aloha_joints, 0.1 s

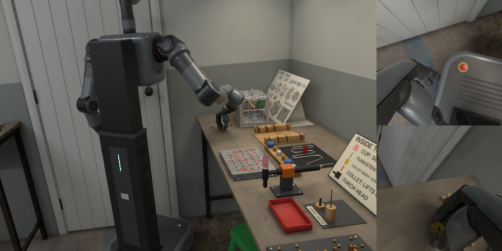R joints -27 45 2 113 76 -62 -65, 349 -355 843, 2 0 -100, 48 88 0, 17, tips 17 29 123, 25 61 124, 6 63 124, -13 42 57. L joints -29 8 -17 62 27 -35 40, 71 200 540, -40 -65 -65, -47 -47 75, 96, tips 17 13 122, 29 -106 123, 6 -107 125, -18 -107 121. Torso joints 782. Base. Camera -1240 -906 1440, 85 41 -32, 42 -91 -7
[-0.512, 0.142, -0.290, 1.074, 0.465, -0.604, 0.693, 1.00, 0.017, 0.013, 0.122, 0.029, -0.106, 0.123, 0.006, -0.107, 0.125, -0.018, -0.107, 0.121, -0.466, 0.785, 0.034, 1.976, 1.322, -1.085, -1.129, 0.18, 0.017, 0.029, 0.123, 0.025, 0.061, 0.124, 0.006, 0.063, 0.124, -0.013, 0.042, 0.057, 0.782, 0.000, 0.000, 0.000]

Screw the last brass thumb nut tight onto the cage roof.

[-0.512, 0.142, -0.290, 1.073, 0.466, -0.603, 0.692, 1.00, 0.017, 0.013, 0.122, 0.029, -0.106, 0.123, 0.006, -0.107, 0.125, -0.018, -0.107, 0.121, -0.498, 0.816, 0.090, 2.058, 1.344, -1.120, -1.075, 0.02, 0.018, 0.039, 0.120, 0.025, 0.056, 0.123, 0.006, 0.058, 0.122, -0.013, 0.043, 0.056, 0.782, 0.000, 0.000, 0.000]
